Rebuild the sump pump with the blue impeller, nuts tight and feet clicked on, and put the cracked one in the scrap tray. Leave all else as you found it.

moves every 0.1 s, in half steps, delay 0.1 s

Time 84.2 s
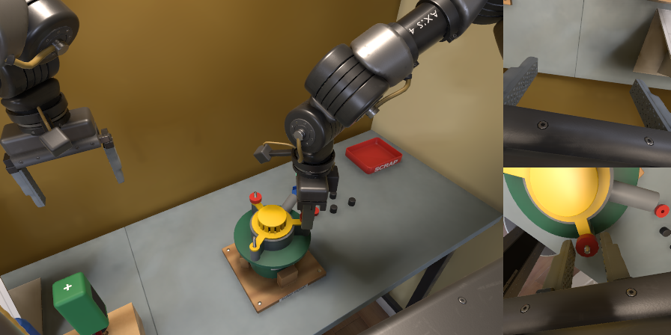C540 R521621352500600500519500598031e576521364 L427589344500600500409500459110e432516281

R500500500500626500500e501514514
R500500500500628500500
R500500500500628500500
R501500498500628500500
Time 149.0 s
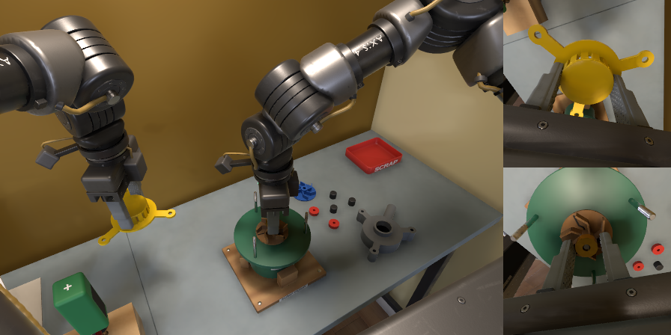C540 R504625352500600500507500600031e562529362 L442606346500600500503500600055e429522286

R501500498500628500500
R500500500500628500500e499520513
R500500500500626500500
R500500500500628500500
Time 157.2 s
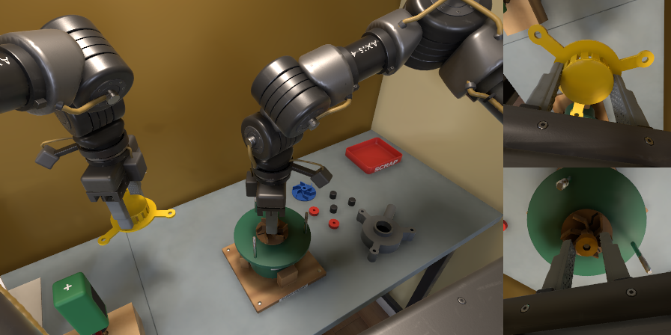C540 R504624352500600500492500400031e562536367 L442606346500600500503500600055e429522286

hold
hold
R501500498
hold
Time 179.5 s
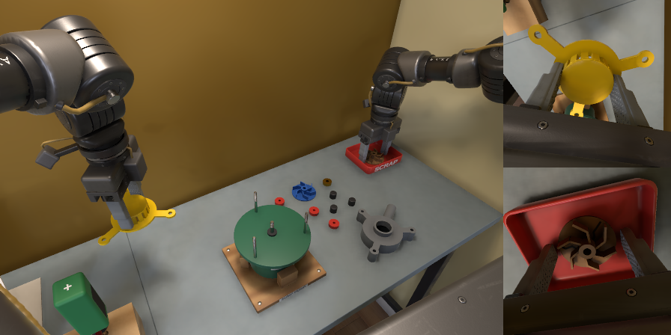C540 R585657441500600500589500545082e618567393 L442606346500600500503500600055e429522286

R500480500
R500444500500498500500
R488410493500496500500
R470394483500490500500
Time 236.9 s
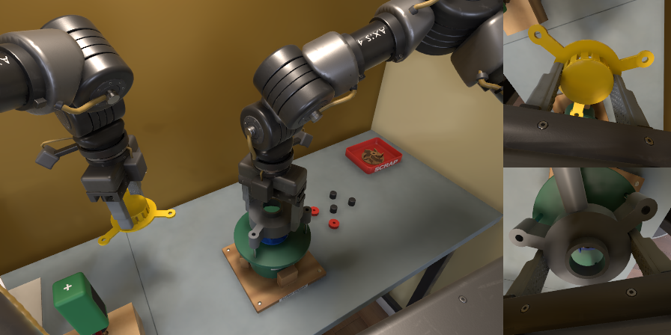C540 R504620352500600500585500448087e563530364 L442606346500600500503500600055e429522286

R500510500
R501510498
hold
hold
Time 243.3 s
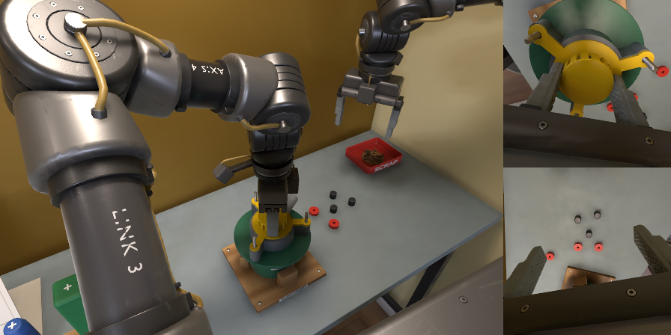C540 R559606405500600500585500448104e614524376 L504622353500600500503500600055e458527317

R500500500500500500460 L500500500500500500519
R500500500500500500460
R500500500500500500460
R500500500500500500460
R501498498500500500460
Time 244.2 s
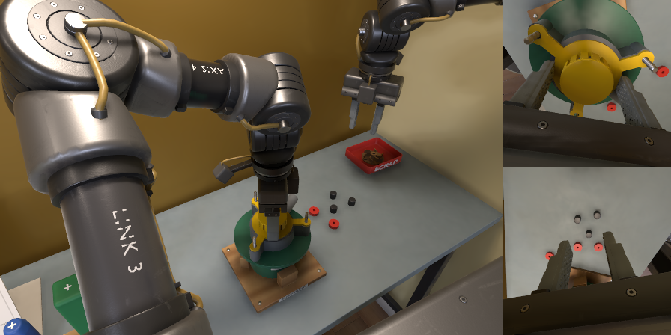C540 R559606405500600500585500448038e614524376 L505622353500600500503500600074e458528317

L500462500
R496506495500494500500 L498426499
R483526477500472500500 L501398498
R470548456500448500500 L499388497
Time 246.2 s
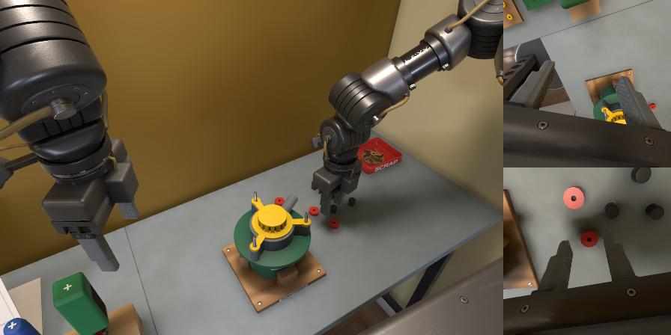C540 R541645380500600500578500563038e592540383 L450587315501600500503500600074e425514256

L464500478
hold
hold
L502498501
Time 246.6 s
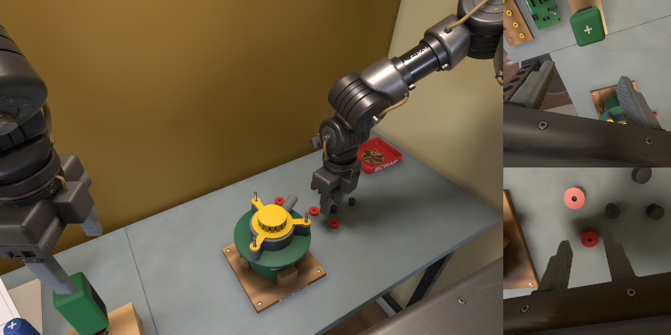C540 R541645380500600500578500563038e593540383 L441588310501600500503500600074e422517249

hold
R504516493
R513544482
R515560481
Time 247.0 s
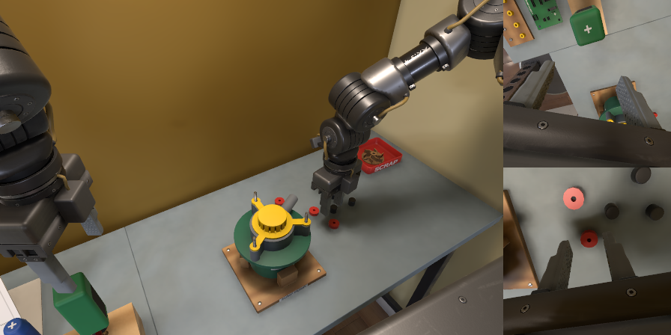C540 R541646380500600500578500563038e592541384 L441587310500600500503500600074e422517250

R511560488
R505540496
R501520498e500522509
hold
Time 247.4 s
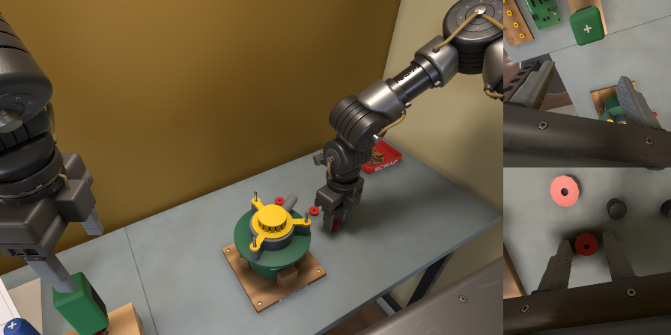C540 R544657377500600500578500563038e591548387 L441587310500600500503500600074e422517250

hold
hold
R500500500500500500463
hold
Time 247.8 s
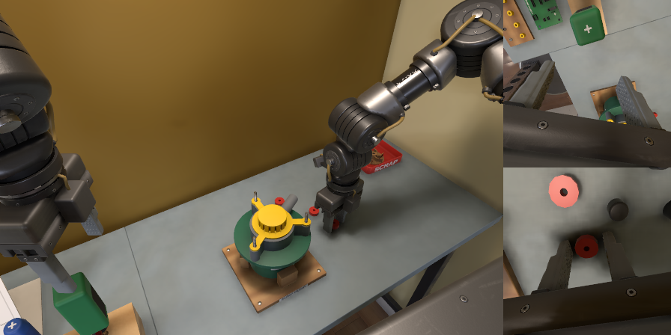C540 R543657377500600500578500563038e591550387 L441587310500600500503500600074e422516250

hold
hold
R500492500500498500500
R500460500500490500500
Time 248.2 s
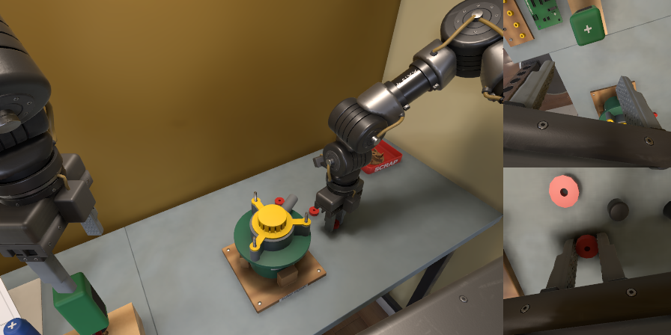C540 R543657377500600500578500563025e591550387 L441587310500600500503500600074e422516250

R500422500500480500500
R501394498500458500500
R501382498500440500500
R501380498500430500500e528410454
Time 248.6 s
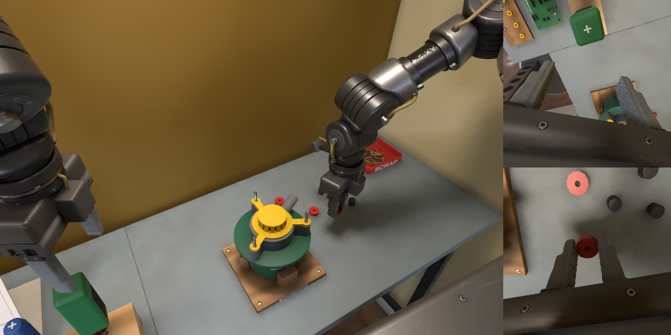C540 R543642377500600500564500577025e595540384 L441587310500600500503500600074e422516250

R498378499500424500500e525410448
R489382496500416500500e515418444
R473390494500408500500e499428444
R450410488501394498500e467442445
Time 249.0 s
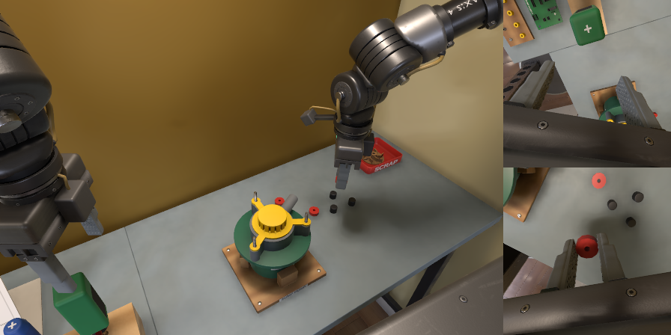C540 R543621377499600500523500597025e600523374 L441587310500600500503500600074e422516250

R425434483501384498500e439456445
R403464477501378498500e414476449
R390484475500378500500e402490449
R385496472500376500500e394500447
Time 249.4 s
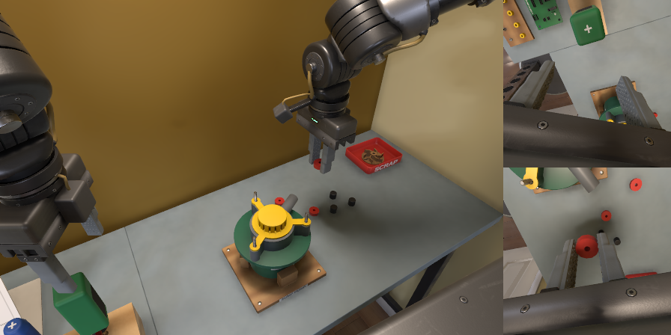C540 R527606373500600501441500580025e589514363 L441587310500600500503500600074e422516250

R384500474500378500500e394504443
R384504474500378500500e394512440
R395514475499390502500e406520447
R427536482499424502500
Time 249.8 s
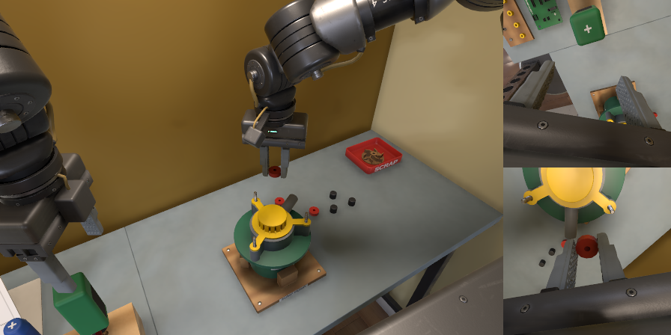C540 R504606368501600500401501511025e568514352 L441587310500600500503500600074e422516250

R464550491499460502500
R491538500
hold
R502500501502500501500
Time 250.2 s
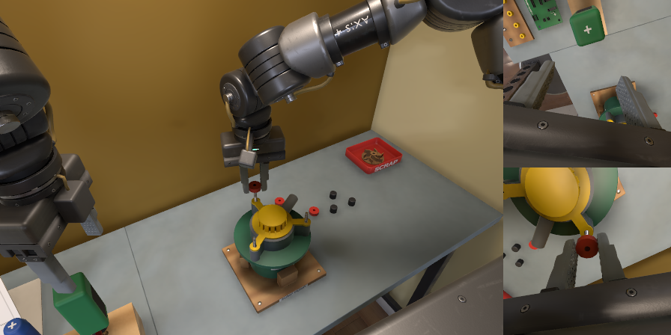C540 R497614367500600500401500484025e558519349 L441588310500600500503500600074e422516250

hold
hold
R500504500
R500508500
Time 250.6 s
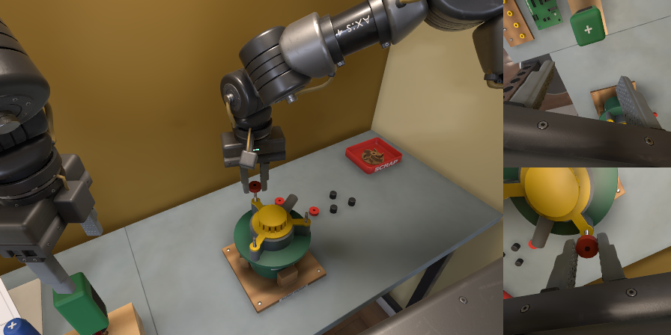C540 R496614367500600501401500484025e558519349 L441588310500600500503500600074e422516250

R501510498
R501510498
R500510500
R500510500
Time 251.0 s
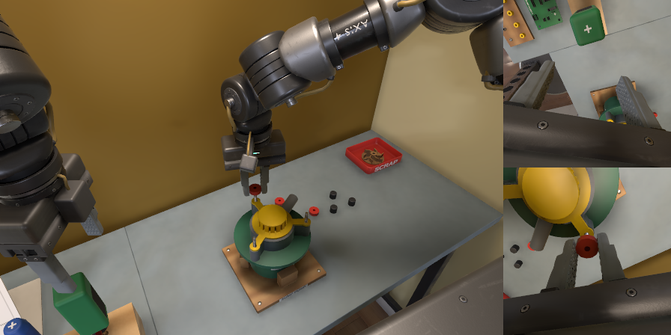C540 R497616366500600500401500484025e557520350 L441587310500600500503500600074e422516250

R500512500
R500510500
R500510500
R501510498
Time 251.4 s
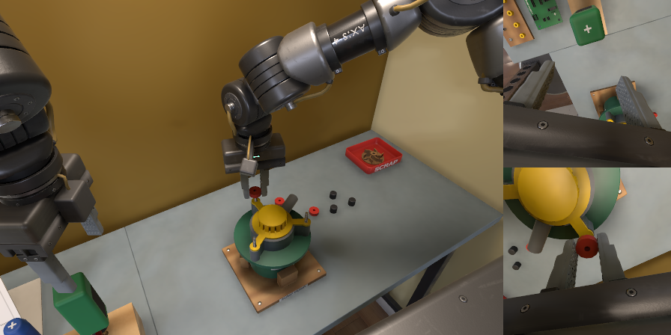C540 R496618367500600500401500484025e557521350 L441587310500600500503500600074e422516250

R501512498
R500510500
R500510500
R500510500
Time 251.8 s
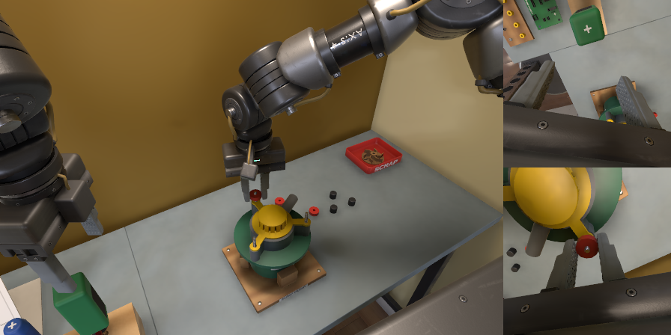C540 R496620367500600500401500484025e556522351 L441587310500600500503500600074e422516250

R500508500
R500504500
hold
hold
R498502499500548500500e506520526
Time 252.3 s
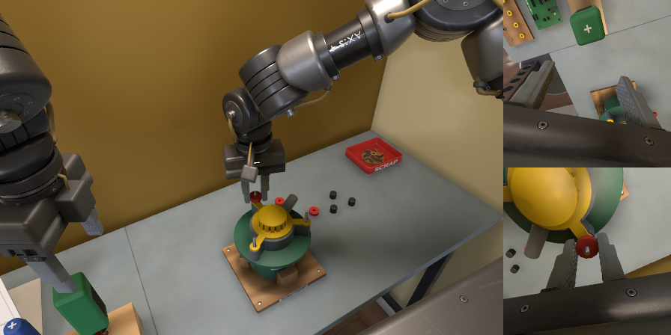C540 R497621367500600500401500484025e556523351 L441587310500600500503500600074e422516250

R500502500500596500500
R500502500499624502500
R500502500499630502500 L500500500
R501502498499630502500
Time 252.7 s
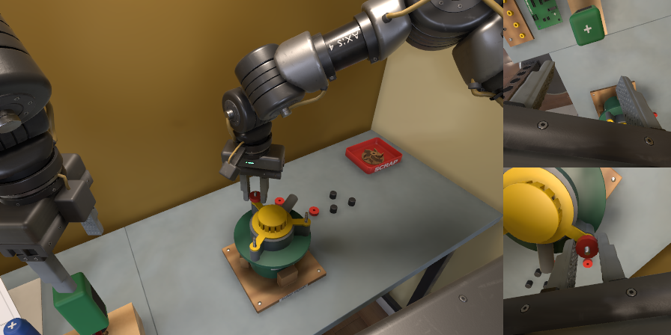C540 R496621367500600501406500534025e557527356 L441588310500600500503500600074e422516250

R501502498499630502500
R501502498499630502500
R501502498500630500500
R501502498500628500500e502522517
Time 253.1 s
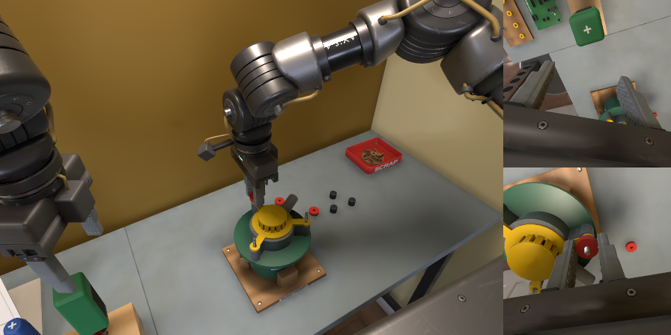C540 R496621367500600500466500594025e557532361 L441588310500600500503500600074e422516250

R501502498500630500500
R502502497500630500500e501520514
R502502497500630500500e502508505
R502502497500630500500e501504503
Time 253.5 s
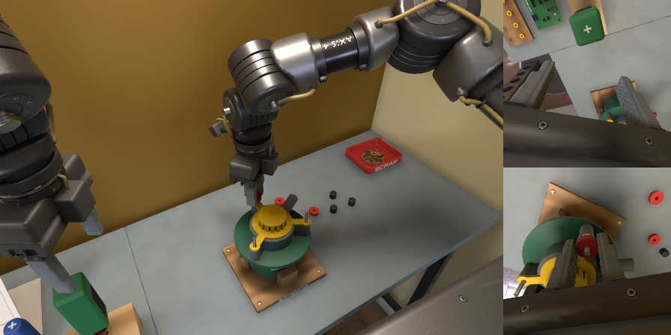C540 R496621367500600500540500592025e557537365 L441588310500600500503500600074e422516250

R502502497500630500500e500502500
R500502496500628500500e500500500
R500502496500628500500e500502500
R500504496500630500500e500502500
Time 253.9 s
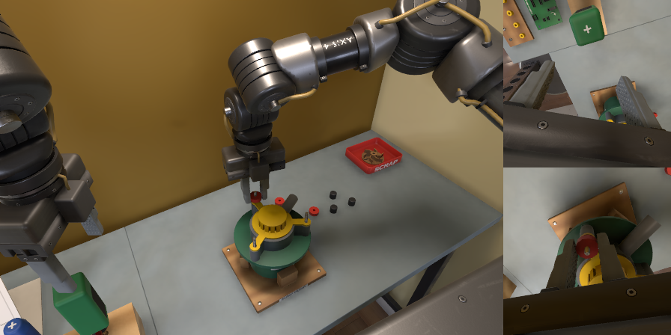C540 R496621367500600500598500518025e558537365 L441588310500600500503500600074e422517250

R500504496500628500500e500500500
R500504496499628502500e502498501
R500504496499628502500e502498501
R498504495500630500500e501506503
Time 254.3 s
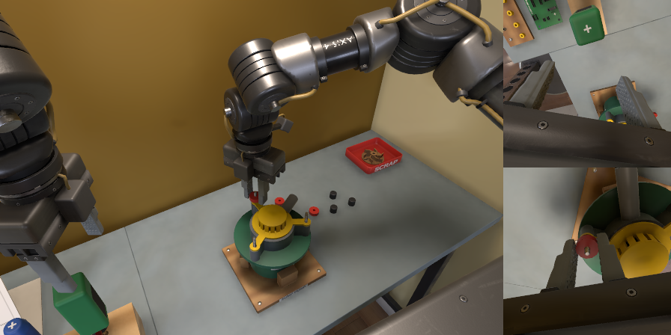C540 R497621367500600500577500436025e558537364 L441587310500600500503500600074e422516250

R497504496500630500500e500508504
R497504496499628502500e501502503
R497504496500628500500e502502501
R499504497500628500500e501504503
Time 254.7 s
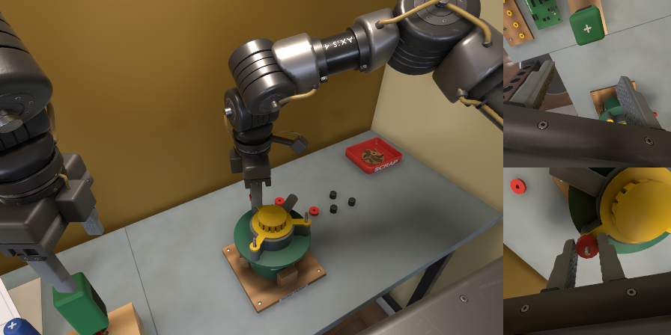C540 R497621367500600500501500400025e558537365 L441587310500600500503500600074e422516250

R499504497500620500500
R498504499500582500500
hold
R498504499500508500500
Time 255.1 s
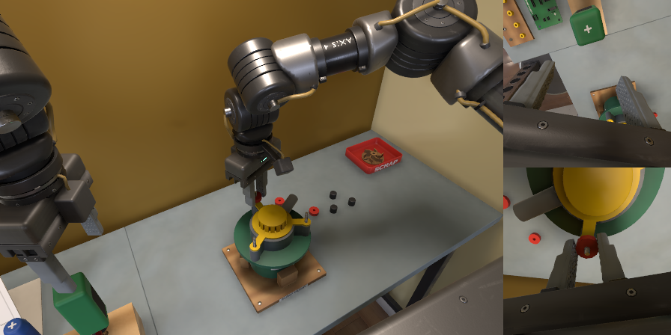C540 R497621367500600500432500427025e557539366 L441588310500600500503500600074e422516250

hold
hold
R500500500
hold
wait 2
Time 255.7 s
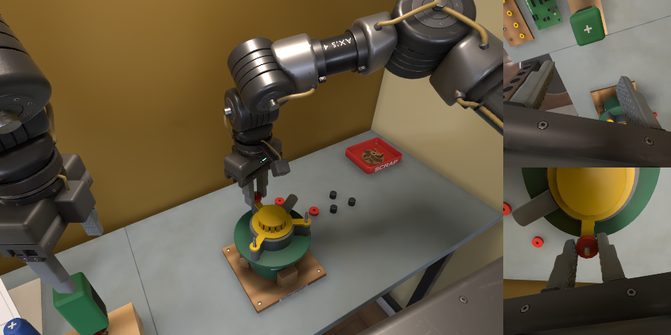C540 R497621367500600500429500429025e558539366 L441588310500600500503500600074e422516250

R498502499500452500510
R498502499500404500506
R498502499500374500500e501472482
R498502499500372500500
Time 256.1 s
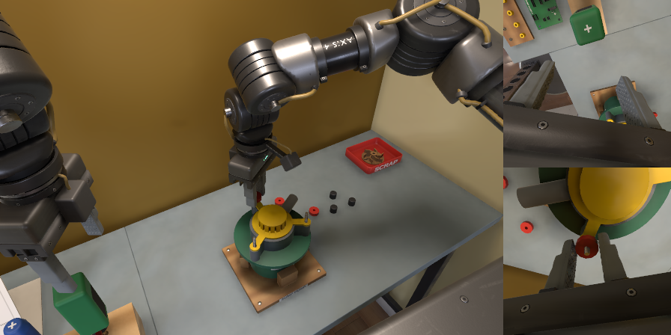C540 R497621367500600500462500407033e557538365 L441587310500600500503500600074e422516250

R500500500502370501500
R502500501500372500500e501472478
R502498501500374500500
R500498500500374500500
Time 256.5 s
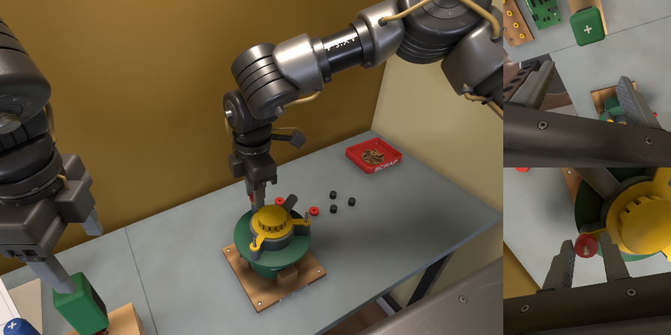C540 R496622367500600500547500412031e557532361 L441588310500600500503500600074e422516250

R500498500500372500500
R500500500500372500500
R500500500500372500500e499492493
R500500500500372500500e501498498
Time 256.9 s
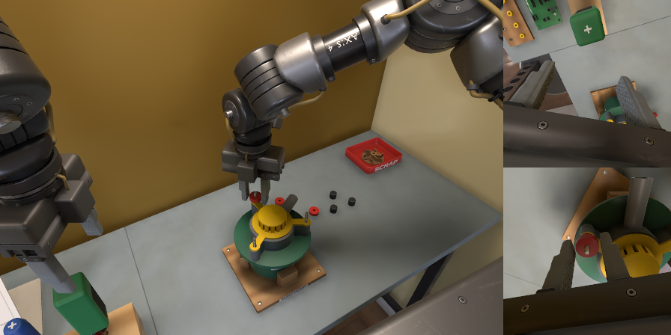C540 R496621367500600500598500480031e557527356 L441588310500600500503500600074e422517250

R502500501500374500500e502498501
R502500501500372500500e501498498
R500498500500372500500e501500503
R500498500500374500500e500500500
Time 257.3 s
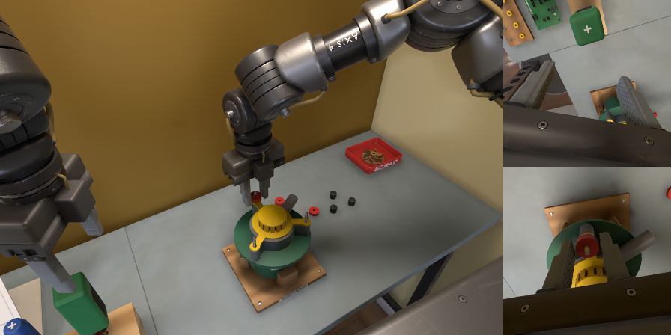C540 R497621367500600500579500562031e557527356 L441588310500600500503500600074e422516250

R500500500500372500500e500500500
R500500500500372500500e500500500
R500500500500372500500e502500501
R500498500500372500500e501498498
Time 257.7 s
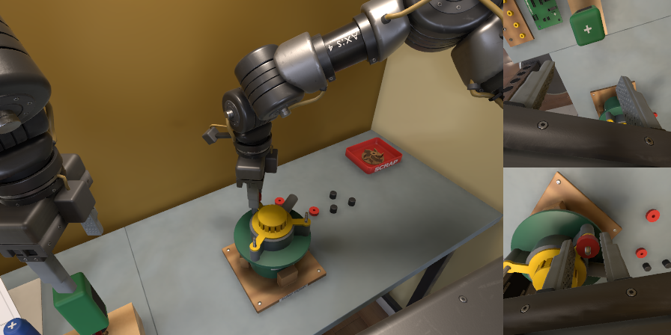C540 R496621367500600500504500600031e557527356 L441587310500600500503500600074e422516250

R500500500500374500500e501498498
R500498500500372500500e500500500
R500500500500370500500e502500501
R500500500500372500500e501502503
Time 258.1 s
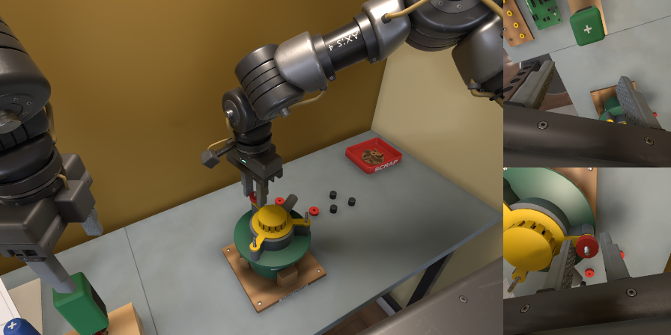C540 R496621367500600500426500567031e557527356 L441588310500600500503500600074e422516250

R502500501500374500500
R502500501500380500500e498490487
R501498498500418500500
hold
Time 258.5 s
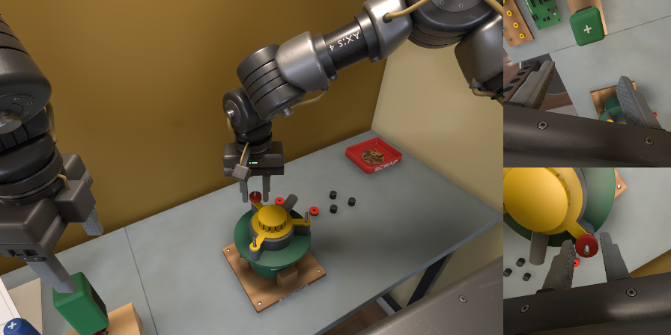C540 R496621367500600500400500491031e557526355 L441588310500600500503500600074e422516250

R500500500
hold
hold
hold
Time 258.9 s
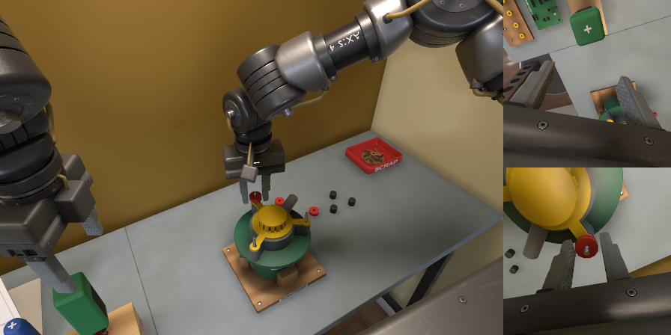C540 R496621367500600500401500484031e557525354 L441588310500600500503500600074e422517250

R500498500500548500469
R500498500500596500500
R500500500500624500500
R500500500500628500500
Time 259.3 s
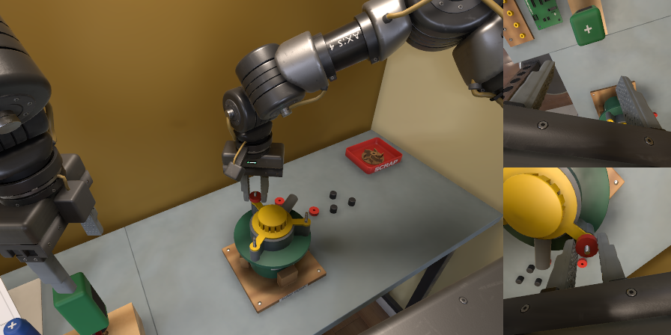C540 R497621367500600500403500524024e557527356 L441587310500600500503500600074e422517250

R500500500500630500500
R500500500500630500500
R500500500500630500500
R500500500500628500500
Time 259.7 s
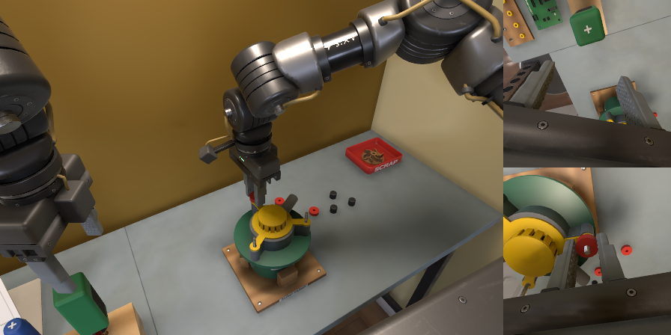C540 R497621367500600500457500590024e558532361 L441588310500600500503500600074e422517250

R500500500499626502500
R500500500500628500500e500516512
R500500500500628500500e501502503
R500500500500628500500e500500500
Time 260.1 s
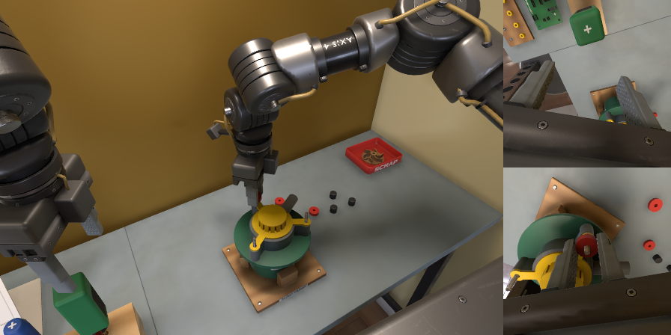C540 R497621367500600500540500592024e558537365 L441587310500600500503500600074e422516250

R500500500500628500500e500500500
R500500500500628500500e500500500
R500500500500628500500e500500500
R500500500500628500500e501498498
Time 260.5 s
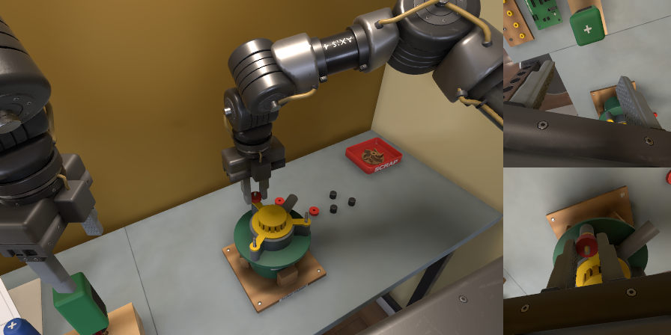C540 R497621367500600500596500528024e558537365 L441587310500600500503500600074e422516250

R500500500500628500500e500502500
R500500500500628500500e500500500
R500500500500628500500e500498500
R500500500502628501500e500498500
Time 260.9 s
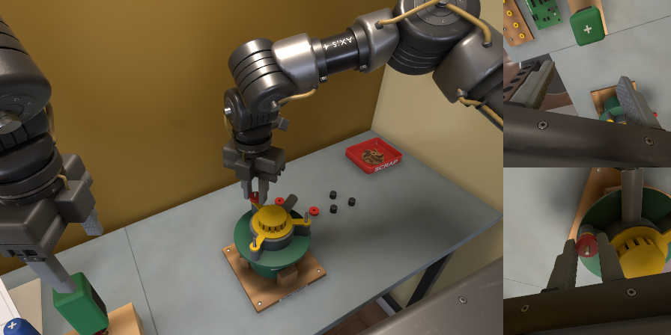C540 R497621367500600500583500445024e558537365 L441587310500600500503500600074e422517250

R500500500502628501500e500500500
R500500500500628500500e500500500
R500500500500628500500e502502501
R500500500500628500500e500500500
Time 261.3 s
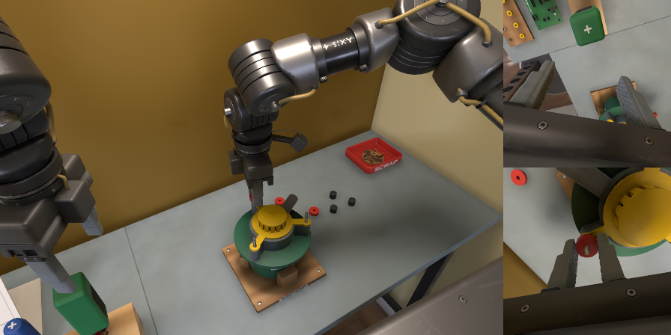C540 R497621367500600500511500401024e558537365 L441587310500600500503500600074e422516250

R500500500500628500500
R500500500500620500500e501510507
R500500500500580500500
R500500500502534501500
